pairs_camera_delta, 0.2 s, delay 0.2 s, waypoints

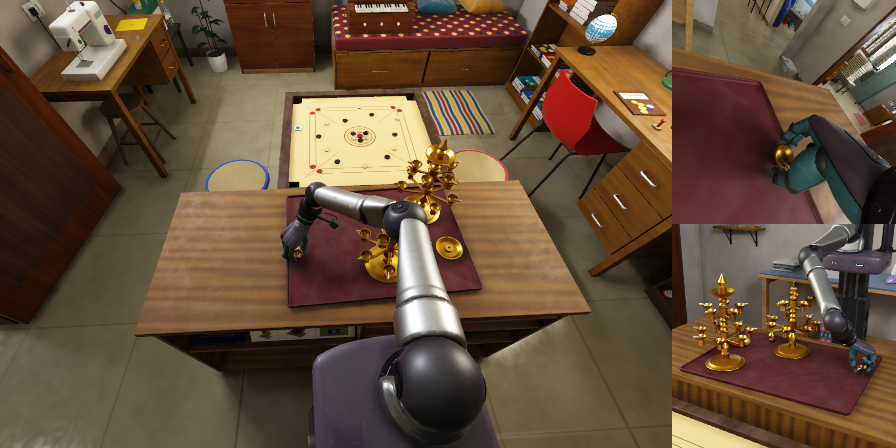R -134 104 1042, -5 62 78, -67 56 -48, 29, tips 15 25 124, 24 69 125, 6 69 125, -10 41 66, -21 39 60. Base. Head -6 54. Camera 1717, 0 -58 -82

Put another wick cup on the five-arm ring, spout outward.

position x=+0 y=+2 z=+3 rotation rx=-0.3 ry=+0.0 rz=-0.6 grip=-7 thumb thumb_x=+0 thumb_y=+6 thumb_z=-1 index index_x=+0 index_y=-3 index_z=-1 middle middle_x=+0 middle_y=-3 middle_z=-1 ring ring_x=+0 ring_y=+0 ring_z=-1 little little_x=+0 little_y=+0 little_z=-1 | base forward=+0 left=+0 turn_left=+0.0 | head pan=+0.2 tilt=-0.7
